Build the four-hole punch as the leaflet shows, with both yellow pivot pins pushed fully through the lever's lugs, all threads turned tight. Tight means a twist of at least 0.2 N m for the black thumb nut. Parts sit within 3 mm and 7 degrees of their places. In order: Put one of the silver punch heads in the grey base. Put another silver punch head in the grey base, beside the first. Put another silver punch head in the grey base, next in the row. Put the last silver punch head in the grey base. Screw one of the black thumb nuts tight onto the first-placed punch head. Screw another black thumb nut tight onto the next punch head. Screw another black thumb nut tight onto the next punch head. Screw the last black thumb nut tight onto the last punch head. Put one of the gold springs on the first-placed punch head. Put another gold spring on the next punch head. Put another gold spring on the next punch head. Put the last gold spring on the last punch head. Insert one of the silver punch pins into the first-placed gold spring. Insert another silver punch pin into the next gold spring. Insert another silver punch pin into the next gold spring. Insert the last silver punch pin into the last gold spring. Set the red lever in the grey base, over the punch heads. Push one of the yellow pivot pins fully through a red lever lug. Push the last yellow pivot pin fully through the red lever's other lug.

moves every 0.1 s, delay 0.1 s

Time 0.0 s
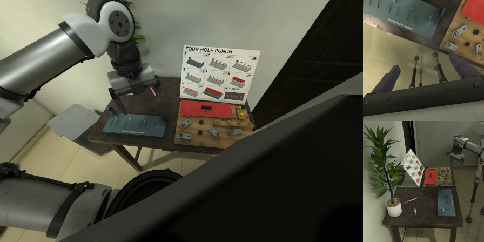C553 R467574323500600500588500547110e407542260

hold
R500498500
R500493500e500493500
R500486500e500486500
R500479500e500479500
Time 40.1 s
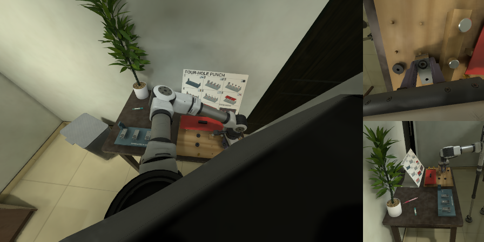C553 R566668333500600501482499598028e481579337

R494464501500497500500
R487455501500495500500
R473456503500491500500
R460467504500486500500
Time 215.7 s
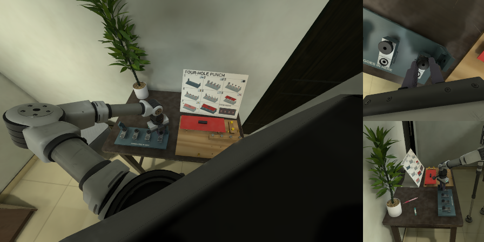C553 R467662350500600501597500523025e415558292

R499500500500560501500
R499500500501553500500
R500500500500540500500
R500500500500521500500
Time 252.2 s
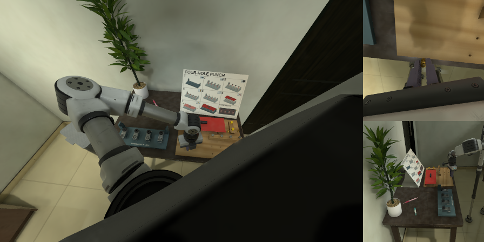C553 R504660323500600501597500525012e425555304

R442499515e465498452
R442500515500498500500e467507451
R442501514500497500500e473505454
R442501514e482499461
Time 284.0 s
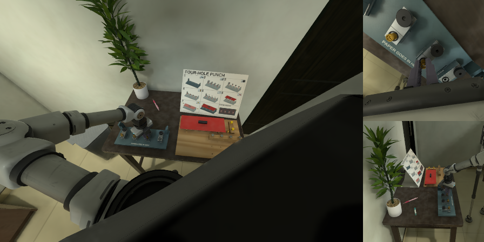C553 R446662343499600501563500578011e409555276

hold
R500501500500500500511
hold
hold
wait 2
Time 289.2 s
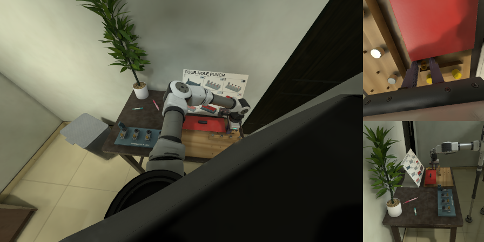C553 R577669359500600501509499600012e496575337

hold
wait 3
R499492501
R497482500
R490467499e487476500
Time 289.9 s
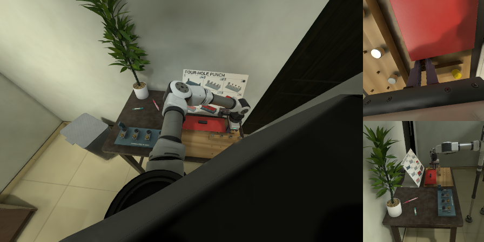C553 R576667360500600501509499600012e495573337

R481459497e475467498
R466465495e462469496
R452480492e453480494
R443491491e448485491
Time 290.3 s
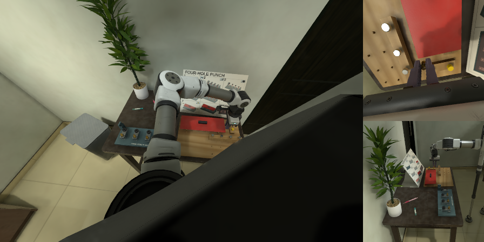C553 R566658357500600502510498600012e481567336

R441497490
R441500490
R441501490
R441500490
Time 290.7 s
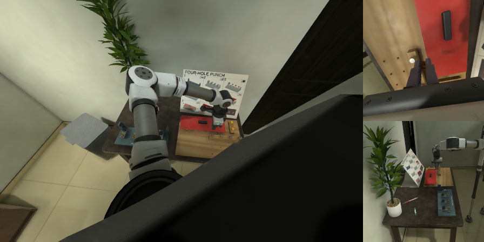C553 R539653353500600501509499600012e460557330

R442500490
R442500490
R441501490
R441500490
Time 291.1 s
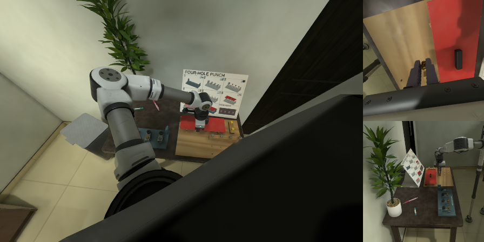C553 R515653349500600501509499600012e440553318

R441500490
R442500491
R442500491
R442500491e466498457
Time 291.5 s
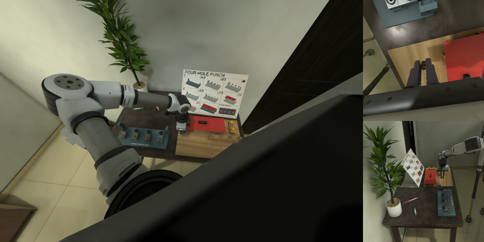C553 R494653346500600501509499600012e425549302

R442501490e466505454
R443504491e470507455
R449508492
R467513495
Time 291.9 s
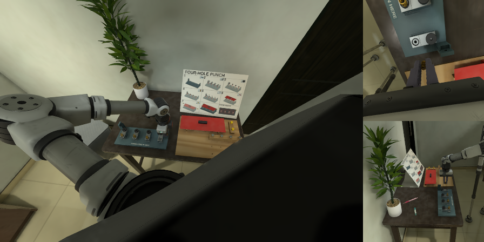C553 R468654341500600501509499600012e413551285

R486517498
R498512500
R500505500
hold
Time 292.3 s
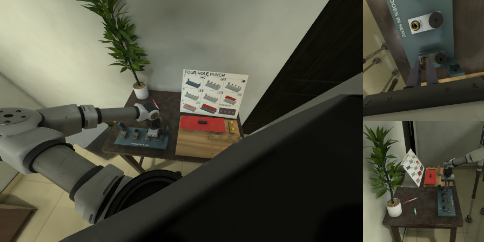C553 R465659341499600501509499600012e412554283

hold
hold
R501502500
R501504500
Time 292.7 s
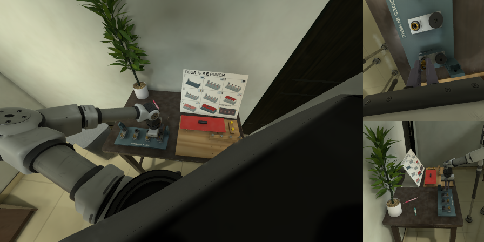C553 R465659341499600501509499600012e412554284

R501506500
R500506500
R500506500
R500505500
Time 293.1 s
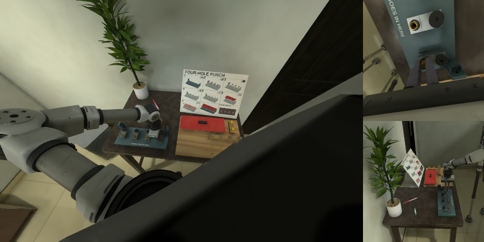C553 R465662341499600501509499600012e412555284

hold
R500500500
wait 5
R500500500500500500511
R500500501
hold
hold
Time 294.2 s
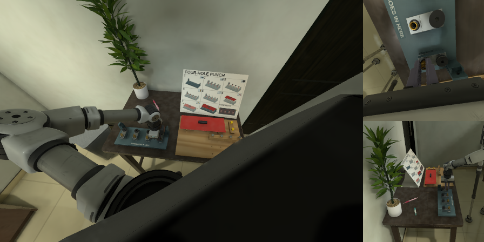C553 R465662341499600501509499600021e412556285

hold
R501495500
R502488500
R513480500
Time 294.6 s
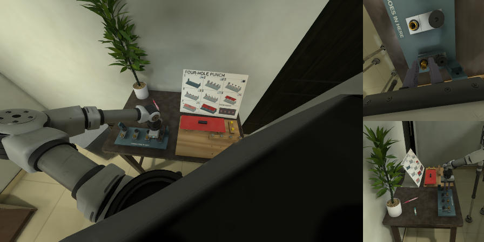C553 R465660341499600501509499600023e412555284

R529477501500499500500
R545481503500499500503
R553491504
R557498504499499500500
